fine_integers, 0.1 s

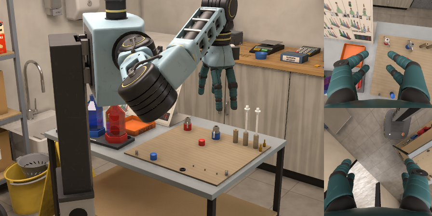R 241 -340 485, 0 0 -100, 0 100 0, 112, tips 19 -66 131, 19 66 131, -19 66 131, -19 -66 131. L 311 529 286, 39 42 -82, 70 -71 -2, 40, tips 18 28 131, 19 -28 131, -19 -28 131, -19 28 131. Base. Camera -156 -1362 839, 23 92 -33, 97 -25 -1
24132,-33977,48451,-2,-31405,2,11170,1858,-6587,13115,1857,6573,13120,-1857,6573,13120,-1857,-6572,13121,31078,52897,28645,-25761,-10478,-7926,3995,1815,2831,13145,1857,-2784,13095,-1857,-2815,13076,-1857,2769,13098,0,0,0

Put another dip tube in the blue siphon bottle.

24133,-33978,48457,-3,-31403,-15,11170,1858,-6583,13117,1857,6567,13123,-1857,6567,13123,-1857,-6567,13123,37322,49533,28001,-26250,-8403,-9504,3995,1817,2827,13148,1857,-2833,13104,-1857,-2822,13069,-1857,2741,13106,8,17,1
